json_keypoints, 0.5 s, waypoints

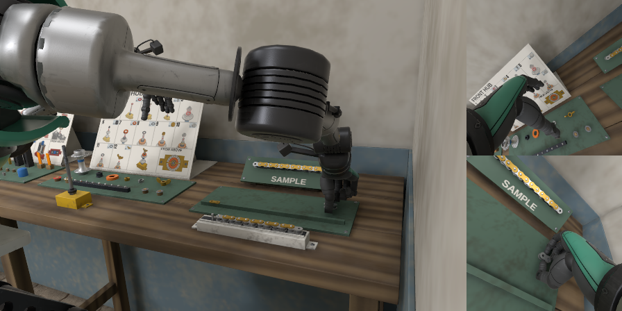R 578 -454 1, 0 0 -100, 100 3 0, 8, tips 18 31 106, 18 63 107, 6 44 74, -10 40 66, -22 39 60. L 589 24 223, 0 0 -100, -100 0 0, 96, tips 15 12 123, 21 -106 124, 4 -106 125, -13 -107 122, -28 -104 102. Base. Camera -210 -598 370, 86 43 -28, 43 -90 -6
{"right": {"points": [578.0, -454.2, 121.5, 564.1, -454.6, 1.5, 591.7, -453.8, 1.5], "thumb": [17.8, 30.8, 106.2], "index": [18.0, 63.1, 107.3], "middle": [6.1, 43.6, 74.4], "ring": [-10.0, 40.2, 66.3], "little": [-21.7, 38.7, 59.7]}, "left": {"points": [589.1, 24.5, 343.2, 531.1, 24.5, 223.2, 647.1, 24.5, 223.2], "thumb": [15.0, 12.0, 123.1], "index": [21.1, -105.7, 124.2], "middle": [3.9, -106.2, 125.3], "ring": [-12.6, -106.9, 121.5], "little": [-28.1, -104.4, 102.2]}, "base": [0.0, 0.0, 0.000]}

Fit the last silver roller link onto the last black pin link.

{"right": {"points": [578.0, -453.9, 120.0, 566.4, -454.3, 0.0, 588.6, -453.7, -0.1], "thumb": [17.8, 32.7, 106.4], "index": [18.1, 59.4, 107.3], "middle": [6.1, 44.0, 74.2], "ring": [-10.1, 40.2, 66.5], "little": [-21.5, 38.6, 59.6]}, "left": {"points": [589.4, 24.3, 343.0, 531.3, 24.3, 223.0, 647.3, 24.4, 222.9]}, "base": [-0.1, 0.1, 0.000]}
